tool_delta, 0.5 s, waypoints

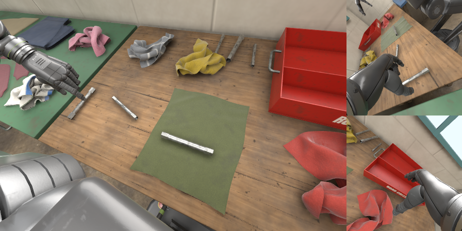R 366 188 117, 0 100 0, 40 0 92, 96, tips 15 -12 123, 21 106 124, 4 106 125, -13 107 122, -28 104 102. L -380 333 307, 0 100 0, -93 0 36, 50, tips 15 -2 124, 15 -91 125, 6 -43 74, -10 -40 66, -21 -39 60. Base. Head 30 47. Camera 1192, -10 85 51, 99 12 0

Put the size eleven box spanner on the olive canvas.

R500500500 L500500509500500500486t500490486i500510486m500500500r500500500l500500500
